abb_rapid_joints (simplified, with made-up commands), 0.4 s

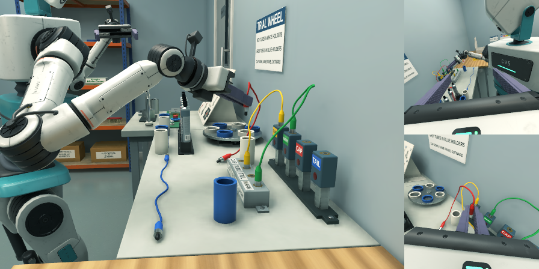R joints -44 39 71 127 -101 54 -16, 384 -546 204, 92 -6 -40, -3 -100 9, 13. L joints 62 30 -23 100 -47 90 -40, 349 46 395, -41 -88 -22, -90 43 -5, 128. Torso joints 389. Camera -242 -1059 306, 66 71 -23, 73 -68 0
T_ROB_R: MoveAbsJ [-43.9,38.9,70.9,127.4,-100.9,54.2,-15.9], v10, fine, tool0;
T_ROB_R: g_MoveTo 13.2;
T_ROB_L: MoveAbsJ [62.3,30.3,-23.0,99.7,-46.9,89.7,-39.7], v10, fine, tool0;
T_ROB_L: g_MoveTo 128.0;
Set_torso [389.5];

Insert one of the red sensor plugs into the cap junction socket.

T_ROB_R: MoveAbsJ [-40.5,24.0,58.9,121.0,-92.9,43.8,-38.4], v300, fine, tool0;
T_ROB_R: g_MoveTo 0.3;
T_ROB_L: MoveAbsJ [62.4,30.3,-23.0,99.6,-46.9,89.7,-39.7], v10, fine, tool0;
